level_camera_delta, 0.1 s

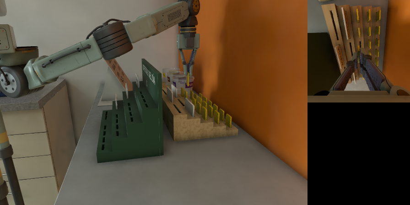R 135 161 931, 1 100 1, 100 -1 4, 4. Base. Camera 359, -1 30 95, 100 4 0

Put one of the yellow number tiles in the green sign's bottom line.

R472447500499528501496 B500500500
